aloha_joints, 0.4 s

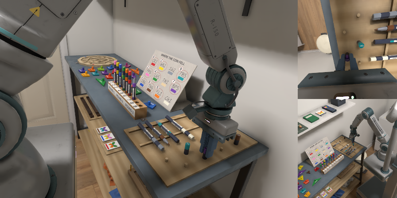R joints -18 36 -14 114 16 32 -17, 521 56 36, 0 0 -100, -18 98 0, 13. Torso joints 518. Base. Camera 202 -280 391, 33 84 -43, 94 -33 7
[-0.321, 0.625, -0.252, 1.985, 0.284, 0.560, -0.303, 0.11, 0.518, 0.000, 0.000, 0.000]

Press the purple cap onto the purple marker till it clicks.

[-0.383, 0.548, -0.282, 1.988, 0.252, 0.633, -0.240, 0.00, 0.518, 0.000, 0.000, 0.000]
